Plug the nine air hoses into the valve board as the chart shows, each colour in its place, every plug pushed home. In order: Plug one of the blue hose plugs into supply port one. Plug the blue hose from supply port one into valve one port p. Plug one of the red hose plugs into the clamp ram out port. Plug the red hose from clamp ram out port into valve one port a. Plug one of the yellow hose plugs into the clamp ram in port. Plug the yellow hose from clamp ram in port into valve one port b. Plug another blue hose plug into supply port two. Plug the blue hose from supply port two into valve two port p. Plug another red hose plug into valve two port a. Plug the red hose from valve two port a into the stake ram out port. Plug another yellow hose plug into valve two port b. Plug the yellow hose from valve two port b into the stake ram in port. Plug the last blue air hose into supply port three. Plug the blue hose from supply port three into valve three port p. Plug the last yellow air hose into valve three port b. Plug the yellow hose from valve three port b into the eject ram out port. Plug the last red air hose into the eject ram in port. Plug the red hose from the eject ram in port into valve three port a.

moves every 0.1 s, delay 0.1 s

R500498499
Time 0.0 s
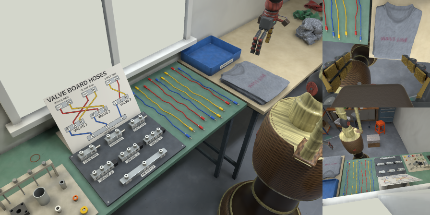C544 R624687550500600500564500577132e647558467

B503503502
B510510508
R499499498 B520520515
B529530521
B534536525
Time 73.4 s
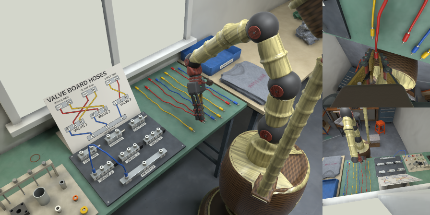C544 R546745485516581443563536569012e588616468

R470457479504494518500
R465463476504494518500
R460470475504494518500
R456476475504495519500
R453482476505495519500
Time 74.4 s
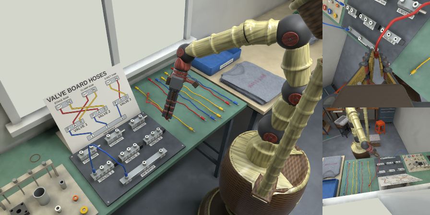C544 R501717461471587460517545588012e604608445

R445497495508495518500e482503504
R445500497509495518500e478506505
R444502499509495518500e475507506
R445504501510495518500e471508507
R445508503510495517500
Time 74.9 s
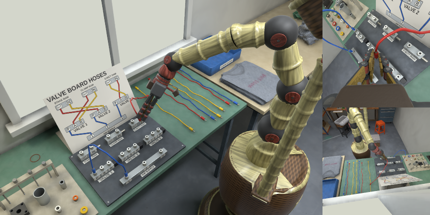C544 R475717459451581469497535594012e594610447

R446511504511496517500
R447517503511496517500
R451523502511497517500
R459529500511497516500
R469532499510498514500
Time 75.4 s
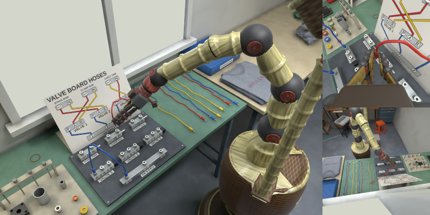C544 R444726460430568479481511598012e578618450

R481531499507499509500
R491527500
R497517501501500502500
hold
hold
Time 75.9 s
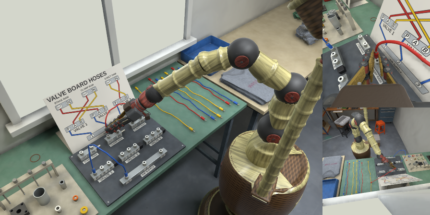C544 R436740460423562483479501598012e570631450

hold
hold
hold
hold
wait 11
R501503500501500500500
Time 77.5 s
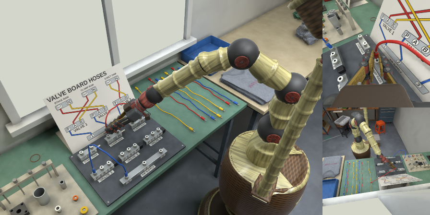C544 R436740460423562483479501598012e570632450

R501507501502500501500
R501507501502500501500
R502503500
R502502500
R501503500
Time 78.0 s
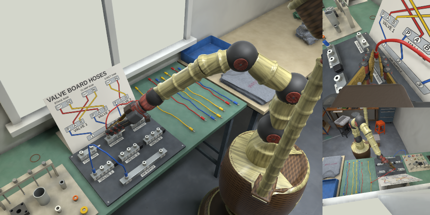C544 R436743460423562484479499598012e569634450

hold
hold
hold
R502505500
R502510500
R503514500
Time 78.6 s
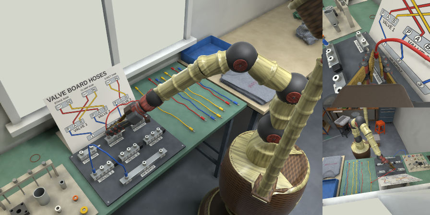C544 R436744460423561484479498598012e569635450

R503514499
R503513499
hold
R503509499
hold
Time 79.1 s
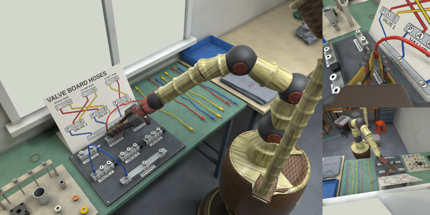C544 R436747460422560484479498598012e569639450

R503508499
R502503500
R501499500500500498515
R501498500500500498510
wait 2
R502497500
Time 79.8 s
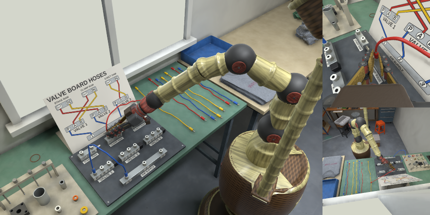C544 R436747460423562484479499598016e568637451

hold
R504496501
R513489503
R524479505501499500500
R532470508506497496500
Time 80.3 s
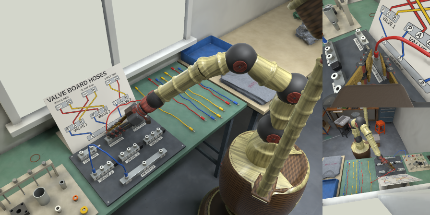C544 R438746460423562484479499598022e570636450

R533469512510496492500
R528470518513495489500
R523473523513494488500
R515475529513494489500
R509479535512494489500
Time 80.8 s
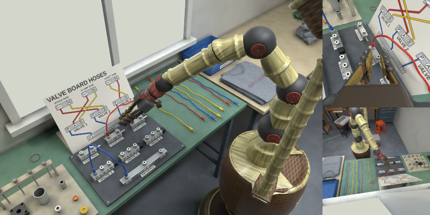C544 R453731467432573490470486594022e581618449

R505481539512494488500
R502481543513493487500
R501482545514493487500
R502482546513493486500
R509482543512492486500
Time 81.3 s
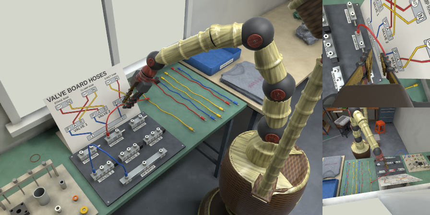C544 R455721487450586500454473585022e578614453

R517482539512492486500
R528485526512492487500
R537488511511492486500
R540493503511491486500
R538498505510491485500
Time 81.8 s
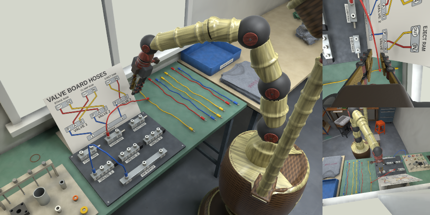C544 R463714502468594511438471572022e577613455

R522504517509491484500
R500508530509491484500
R483513538508491484500
R477516539508491484500
R479519536508491484500
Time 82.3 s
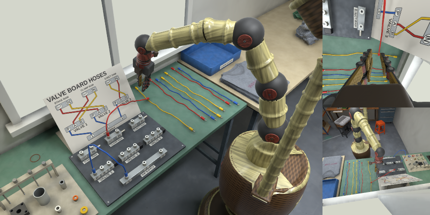C544 R471716512493597524418481555022e569617458

R482523533507491484500
R487527527506493486500
R493530521505494489500
R498523513504496493500
R500510506
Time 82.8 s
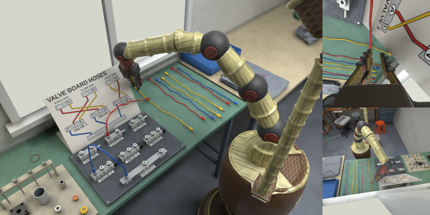C544 R462729528514593534409499541022e546634466

hold
hold
R502498500
R505494499498501501500
R511491500496503502500
